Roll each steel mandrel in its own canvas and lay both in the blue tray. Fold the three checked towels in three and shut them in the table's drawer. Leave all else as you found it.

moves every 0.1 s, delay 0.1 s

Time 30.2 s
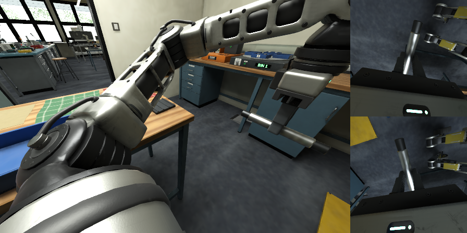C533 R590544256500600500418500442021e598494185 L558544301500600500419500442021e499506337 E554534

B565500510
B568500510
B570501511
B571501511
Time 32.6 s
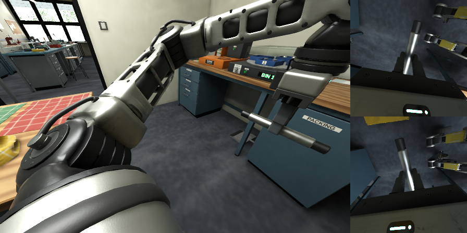C533 R590544256500600500418500442021e598495184 L558544301500600500419500442021e498506337 E554534

B536501535
B540501539
L499499501 B545502544
B550502548
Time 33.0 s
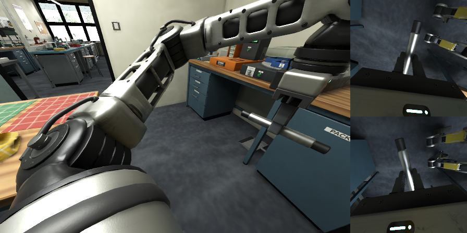C533 R590544256500600500418500442021e598495184 L558544301500600500419500442021e498506337 E554534

B554503552
B557503555
B560503558
B563503561
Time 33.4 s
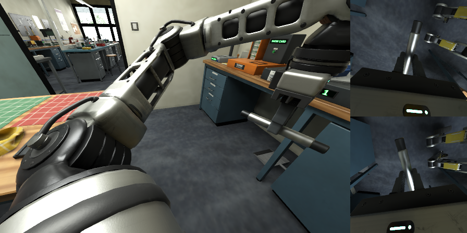C533 R590544256500600500418500442021e598495184 L558544301500600500419500442021e498506337 E554534

B566504564
B568505567
R499498501 B570505569
Re498496501 B572505570
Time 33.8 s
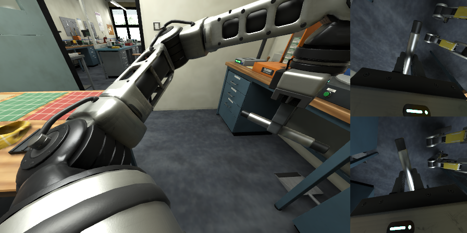C533 R590544256500600500418500442021e598495184 L558544301500600500419500442021e498506337 E554534

B574504571
B574505572
B574505573
B575505573
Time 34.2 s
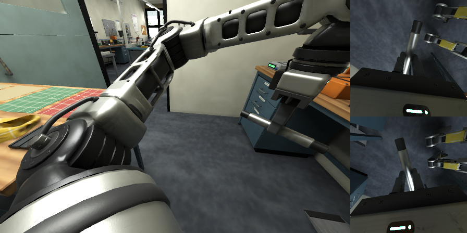C533 R590544256500600500418500442021e602494190 L558544301500600500419500442021e498506340 E554534

B575505573
B574505572
B572505571
B571505569
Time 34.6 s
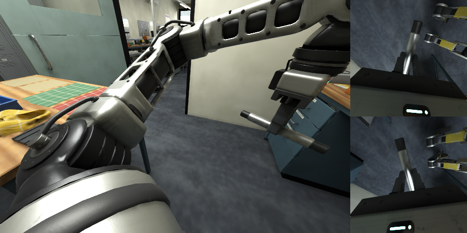C534 R590544256500600500418500442021e597494184 L558544301500600500419500442021e498506337 E554534

B569504567
B567504565
B565504563
B562503561
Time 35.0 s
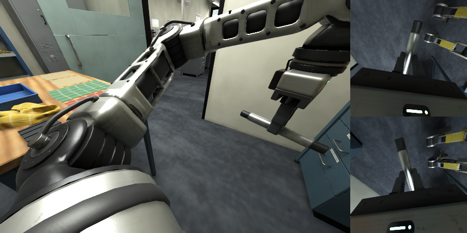C534 R590544256500600500418500442021e597494185 L558544301500600500419500442021e498506337 E554534

B559503557
B555503554
B551502550
B547502546
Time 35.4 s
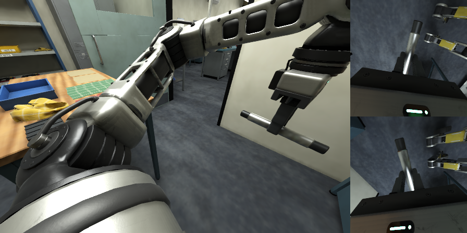C534 R590544256500600500418500442021e597494184 L558544301500600500419500442021e498506337 E554534

B543502541
R500499499 B538501537
B533501533
B529501528
